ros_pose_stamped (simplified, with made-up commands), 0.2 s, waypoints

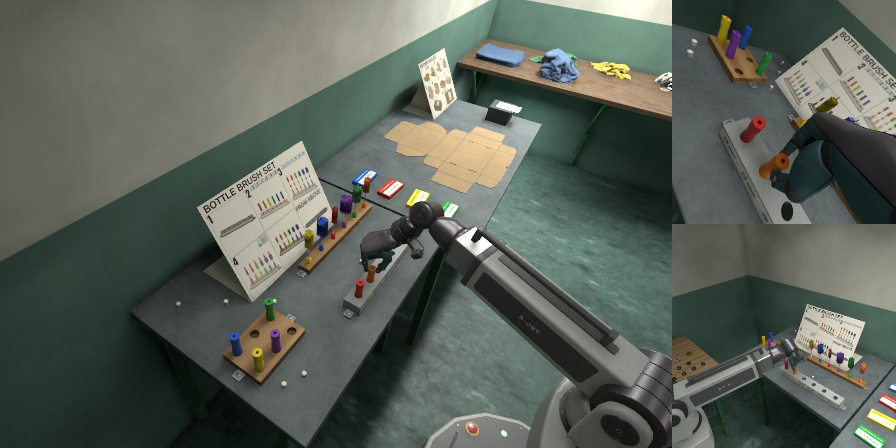R 637 -80 86, -1 -1 -100, 89 46 -2, 1, tips 15 32 122, 16 62 122, 7 33 70, -8 28 64, -17 31 56. Base. Camera 353 583 874, 39 -64 -66, -82 -57 6
pose: {position: {x: 0.6374, y: -0.0803, z: 0.0864}, orientation: {x: -0.522, y: -0.853, z: 0.008, w: 0.003}}
gripper: {position: 0.0007}
thumb: {thumb_x: 0.0149, thumb_y: 0.0316, thumb_z: 0.1217}
index: {index_x: 0.0158, index_y: 0.0621, index_z: 0.1221}
middle: {middle_x: 0.0072, middle_y: 0.0325, middle_z: 0.0696}
ring: {ring_x: -0.0076, ring_y: 0.0284, ring_z: 0.0639}
little: {little_x: -0.0168, little_y: 0.0311, little_z: 0.0563}
base: {forward: 0.0000, left: 0.0000, turn_left: 0.000}

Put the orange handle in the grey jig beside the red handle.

gripper: {position: 0.0000}
thumb: {thumb_x: 0.0149, thumb_y: 0.0306, thumb_z: 0.1217}
index: {index_x: 0.0158, index_y: 0.0631, index_z: 0.1221}
middle: {middle_x: 0.0072, middle_y: 0.0325, middle_z: 0.0695}
ring: {ring_x: -0.0085, ring_y: 0.0284, ring_z: 0.0639}
little: {little_x: -0.0168, little_y: 0.0311, little_z: 0.0553}
base: {forward: -0.0001, left: 0.0001, turn_left: 0.000}
